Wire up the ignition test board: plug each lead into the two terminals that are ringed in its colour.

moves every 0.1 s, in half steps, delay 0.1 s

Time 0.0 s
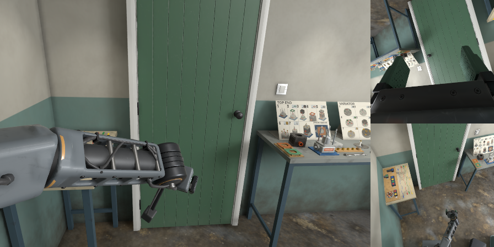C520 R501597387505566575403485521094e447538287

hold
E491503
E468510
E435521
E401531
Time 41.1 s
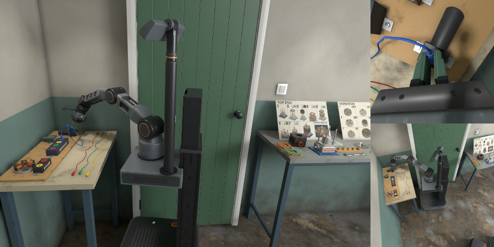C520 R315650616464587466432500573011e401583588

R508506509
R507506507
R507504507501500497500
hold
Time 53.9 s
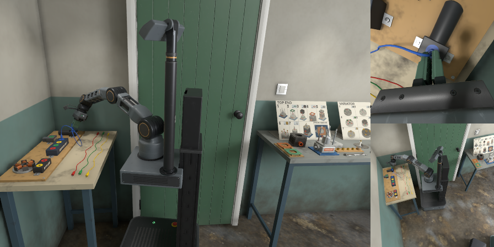C520 R317649618465587466432501573005e401582588

hold
hold
hold
hold
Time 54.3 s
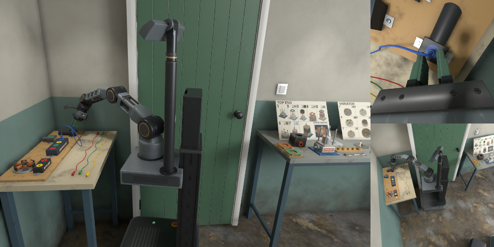C520 R317648618464587466432501573019e401582588

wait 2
R500502500
R500504500
R500504500
hold
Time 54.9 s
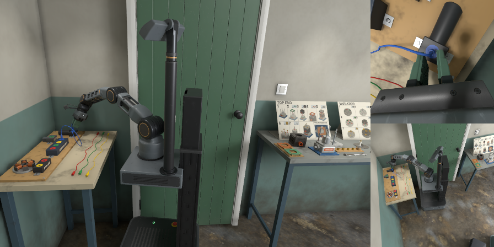C520 R317649618464587466432501573019e401582588

hold
R508478504
R515456512502500499500
R528442520511496495500
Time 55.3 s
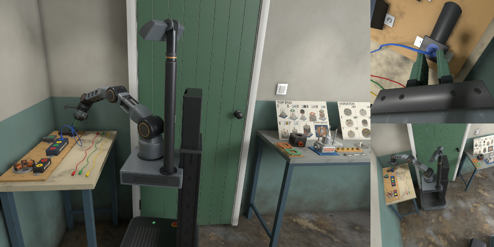C520 R318646619464587466432500573019e402581588

R534444523519490492500
R536454522527486489500
R532470519531484489500
R530484516533484488500
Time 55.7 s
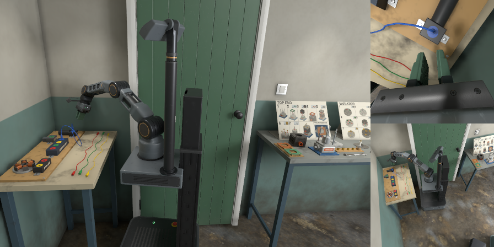C520 R325634624473594480425492566019e407571585

R530492516533484488511
R531496513534484489500
R529500512534484489500
R529502512533484488500
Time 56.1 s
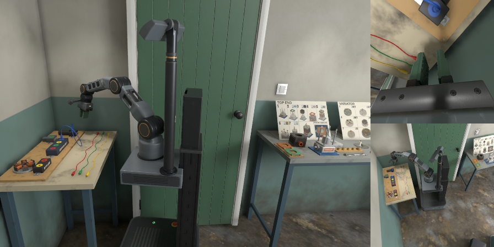C520 R331633626481598499418485555022e409566582

R529506514533484488500
R528508513533484488500
R528510510533484488500
R527512508534484489500
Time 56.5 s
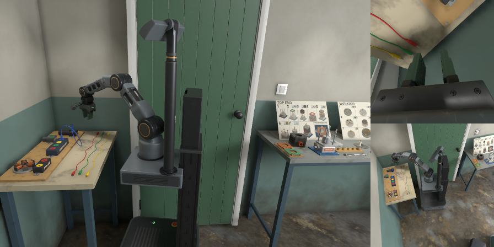C520 R337634629489597521410481540030e412561577

R527514508534484489500
R526514509531484489500
R524516508533484488500
R523520506533484488500
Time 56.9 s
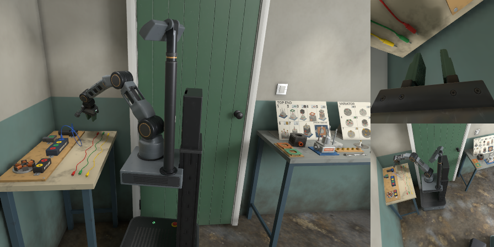C520 R343638631492590543405481523030e414557573

R523518506534484489500
R522518507534484489500
R521520506533486488500
R518524505533486488500
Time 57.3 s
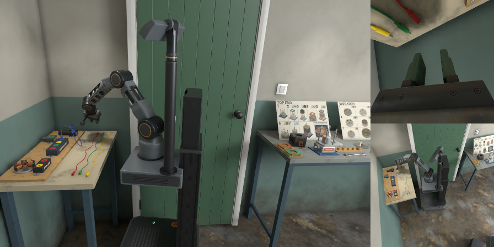C520 R348642632493578563401485507030e415555570

R517524503533484488500
R516524502533484488500
R513524501534484489500
R507524500528486491500
